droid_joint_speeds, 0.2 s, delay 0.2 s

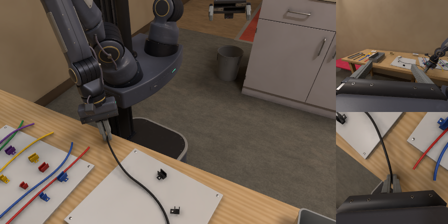R joints -47 -9 -105 143 129 -10 30, 208 -406 820, 25 -8 -96, -68 -72 -12, 5. L joints 2 6 -1 130 88 60 35, 396 47 1101, 38 -92 -7, -92 -37 -9, 110. Torso joints 467. Camera 684 -807 1429, -40 65 -65, 85 53 1

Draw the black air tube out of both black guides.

[0.00, 0.00, 0.00, 0.00, 0.00, 0.00, 0.00, 0.80, 0.00, 0.00, 0.00, 0.00, 0.00, 0.00, 0.00, 0.00, 0.000]
